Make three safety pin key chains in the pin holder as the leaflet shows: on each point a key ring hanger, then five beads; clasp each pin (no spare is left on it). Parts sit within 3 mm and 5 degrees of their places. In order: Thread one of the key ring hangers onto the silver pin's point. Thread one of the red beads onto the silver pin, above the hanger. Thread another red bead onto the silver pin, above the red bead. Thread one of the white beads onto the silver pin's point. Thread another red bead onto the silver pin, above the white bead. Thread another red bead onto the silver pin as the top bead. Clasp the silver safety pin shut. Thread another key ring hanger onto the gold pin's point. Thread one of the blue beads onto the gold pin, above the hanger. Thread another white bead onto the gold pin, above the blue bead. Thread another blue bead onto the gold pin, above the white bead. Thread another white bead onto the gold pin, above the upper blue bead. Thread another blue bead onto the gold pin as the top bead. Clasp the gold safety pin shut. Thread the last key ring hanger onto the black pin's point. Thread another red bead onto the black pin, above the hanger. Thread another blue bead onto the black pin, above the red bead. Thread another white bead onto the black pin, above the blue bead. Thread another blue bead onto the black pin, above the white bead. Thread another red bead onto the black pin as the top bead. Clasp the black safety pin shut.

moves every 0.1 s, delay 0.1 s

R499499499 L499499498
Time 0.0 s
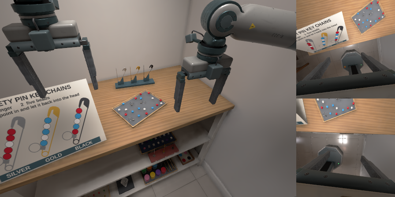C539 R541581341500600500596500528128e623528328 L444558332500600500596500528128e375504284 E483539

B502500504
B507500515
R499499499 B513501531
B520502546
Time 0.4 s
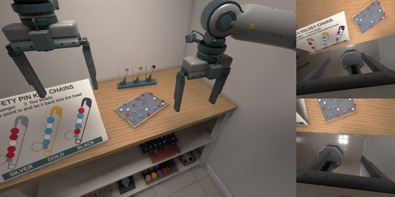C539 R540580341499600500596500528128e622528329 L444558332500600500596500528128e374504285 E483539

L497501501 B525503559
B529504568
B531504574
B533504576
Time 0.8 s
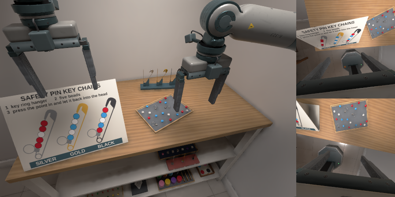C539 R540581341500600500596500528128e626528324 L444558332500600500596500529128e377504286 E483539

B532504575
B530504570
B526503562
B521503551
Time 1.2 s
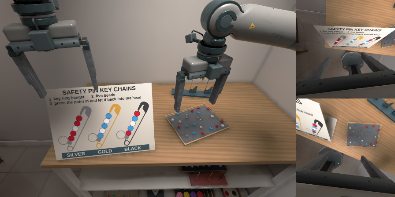C539 R541581340500600500596500528128e624528328 L444558332500600500596500529128e375504283 E483539

B515502536
B508501520
hold
hold
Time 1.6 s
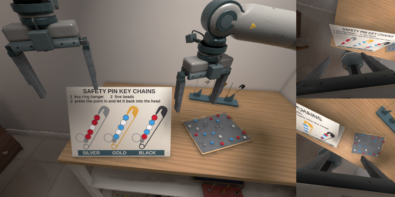C539 R541580340500600500596500528128e624527327 L444558331500600500596500529128e376504283 E483539

hold
hold
hold
hold
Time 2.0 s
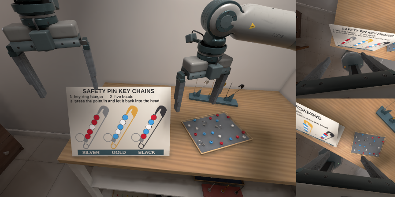C539 R541580341500600500596500528128e623528329 L444558332500600500596500528128e375504284 E483539

hold
hold
E498500
E481499
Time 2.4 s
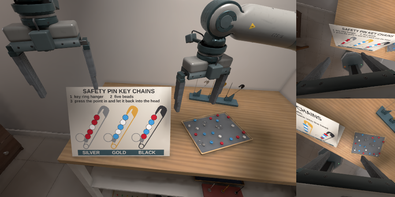C539 R541580341500600500596500528128e623528329 L444558332500600500596500529128e375504284 E483539

E452497
E419494
E398493
E397493
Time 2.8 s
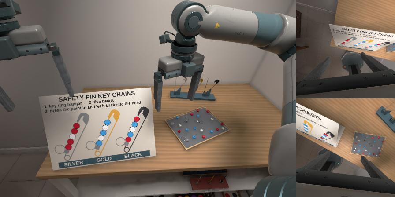C538 R518581346500600500588500547128e601528351 L425558319500600500588500547128e367504258 E472538

E419495
hold
hold
hold
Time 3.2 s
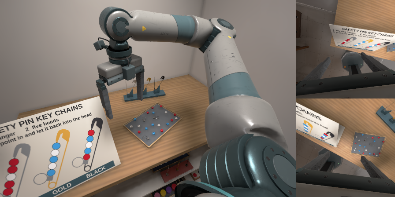C537 R478581346500600500568500573128e555528377 L399559289500600500568500573128e364505213 E453537

hold
hold
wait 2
R502505501500508500460
R504510503501516500460
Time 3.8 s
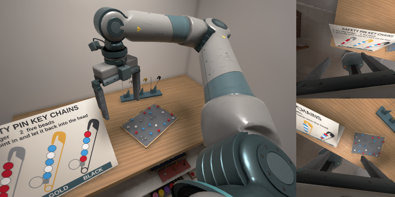C537 R477581346500600500569500573126e554529378 L399559288500600500567500574128e364505212 E452537

R507515505501523501460
R507516505501525501460
R508516505501526501460
R508517505501526501462
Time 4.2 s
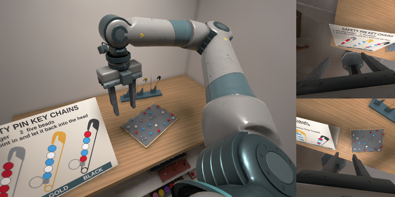C537 R479586347499600501583500556047e557531378 L399559288500600500567500574128e364505212 E452537

R508517505501526500500e509505499
R507517506501526500500
R507516506501526500500
R507516506502526501500
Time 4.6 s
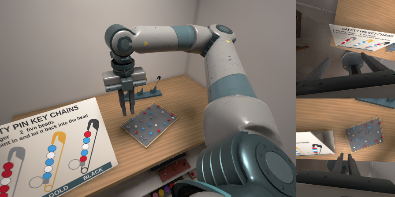C537 R481592349500600502596500530019e560533377 L399559288500600500567500574128e364505212 E452537

R508517505502526501500
R508517505502526500500
R508516505501526500500
R507516506501526500500
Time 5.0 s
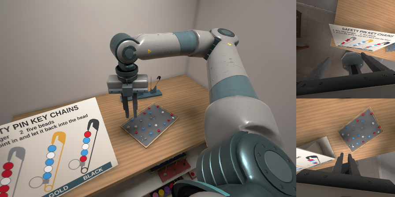C537 R484597352500600504600500501019e563536377 L399559288500600500567500574128e364505212 E452537

R507516505501526500500
R508517505502526500500
R508517505502526500500e504504499
R508517505501526500500
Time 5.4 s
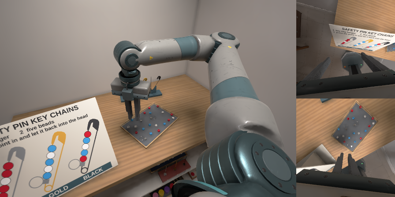C537 R486604354501600505595500469019e566539377 L399559288500600500567500574128e364505212 E452537

R508516505501526499500
R508516505501526499500
R508517505501526499500
R508517505501526499500
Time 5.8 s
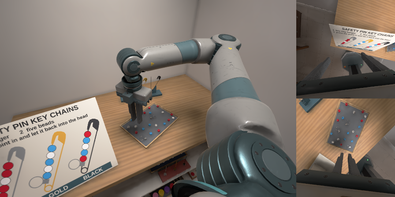C537 R489609356503600505584500446019e567540377 L399559288500600500567500574128e364505212 E452537

R508517505501526500500
R508517504501526499500
R508517503502526499500
R508517501501526499500
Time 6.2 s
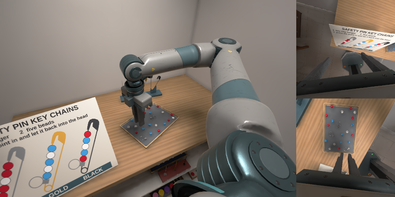C537 R491615358506600504562500422019e569544377 L399559288500600500567500574128e364505212 E452537

R509517500501526499500
R509516499501526499500e504504500
R510517498501526499500
R509517497501526499500
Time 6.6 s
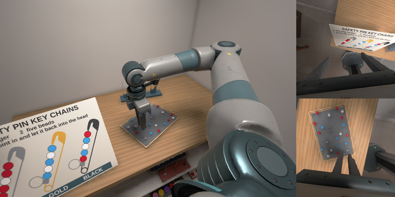C537 R494620358508600503541500409019e570546376 L399559288500600500567500574128e364505212 E452537

R509517496501526499500
R509517496501525499500
R509517495500525499500
R508517495500526499500
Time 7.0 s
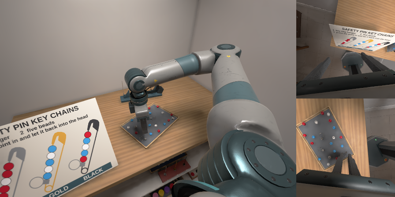C537 R497627357510599501510500400019e572549376 L399560288500600500567500574128e364505212 E452537

R507518496500526499500
R506518497500526499500
R504518497500526499500
R503517497500525499500e499504500 Le501501501
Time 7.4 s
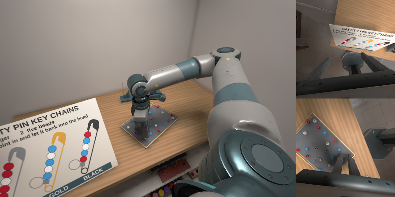C537 R499633357511599498484500401019e573551376 L399560288500600500567500574128e364505212 E452537

R502513497500518499500
R501508498
hold
hold
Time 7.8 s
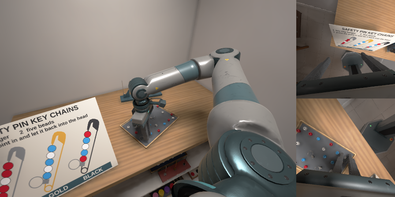C537 R499637356512599496466500406019e573551376 L399559288500600500567500574128e364504211 E452537

hold
R500499499
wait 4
R500498498
hold
R500498497
R500498498
hold
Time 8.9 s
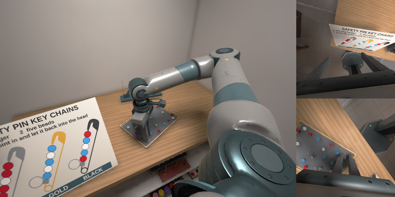C537 R499637356512599496466500406019e573552376 L399559288500600500567500574128e364504212 E452537

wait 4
R499507499
R499514500
R499516500
R499513500
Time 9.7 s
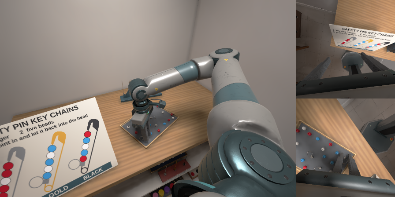C537 R499638356512599496466500406019e572552376 L399559288500600500567500574128e364504212 E452537

hold
R500503499
hold
hold
